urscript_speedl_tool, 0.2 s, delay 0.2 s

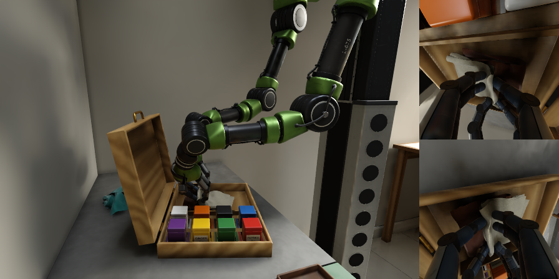R -36 349 753, 32 93 -15, 95 -33 1, 10, tips 0 -14 145, 12 13 146, -12 13 146. L -36 348 675, 32 90 30, -94 26 23, 9, tips 0 14 146, 12 -13 147, -12 -13 146. Base. Camera 399, 0 22 98, 100 0 0

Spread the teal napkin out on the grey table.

speedl(in_tool([-0.006, -0.006, -0.023, 0.10, -0.01, -0.01]), a=5) # right
rq_move(195) # right
set_thumb([0.000, -0.023, -0.002]) # right
set_index([0.000, 0.016, -0.001]) # right
set_middle([0.000, 0.017, -0.001]) # right
speedl(in_tool([-0.002, 0.004, -0.018, -0.11, 0.02, -0.01]), a=5) # left
rq_move(198) # left
set_thumb([0.000, 0.018, 0.001]) # left
set_index([0.000, -0.020, 0.001]) # left
set_middle([0.000, -0.022, 0.002]) # left
set_base([0.000, 0.000, 0.00])
